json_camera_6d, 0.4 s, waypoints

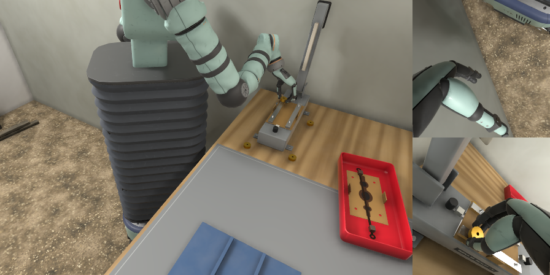R 290 -148 1017, -3 77 64, 78 42 -46, 18, tips 14 24 105, 21 54 105, 5 56 105. L -349 -144 1510, -75 38 55, -66 -49 -57, 81, tips 13 10 103, 18 -89 104, 3 -89 105. Base. Camera 1366, 3 -77 -64
{"right": {"position": [0.290, -0.148, 1.017], "rotation": [0.623, -0.486, 0.612, 0.781, 0.418, -0.464], "gripper": 0.018, "thumb": [0.014, 0.024, 0.105], "index": [0.021, 0.054, 0.105], "middle": [0.005, 0.056, 0.105]}, "left": {"position": [-0.349, -0.144, 1.510], "rotation": [-0.051, 0.786, -0.616, -0.664, -0.488, -0.567], "gripper": 0.081, "thumb": [0.013, 0.010, 0.103], "index": [0.018, -0.089, 0.104], "middle": [0.003, -0.089, 0.105]}, "base": [0.000, 0.000, 0.000]}

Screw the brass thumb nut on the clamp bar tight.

{"right": {"position": [0.289, -0.147, 1.015], "rotation": [0.223, -0.614, 0.757, 0.974, 0.169, -0.149], "gripper": 0.024, "thumb": [0.014, 0.021, 0.105], "index": [0.021, 0.056, 0.105], "middle": [0.005, 0.058, 0.105]}, "left": {"position": [-0.349, -0.144, 1.510], "rotation": [-0.051, 0.787, -0.614, -0.665, -0.486, -0.567], "gripper": 0.081, "thumb": [0.013, 0.010, 0.103], "index": [0.018, -0.089, 0.104], "middle": [0.003, -0.089, 0.105]}, "base": [0.000, 0.000, 0.000]}
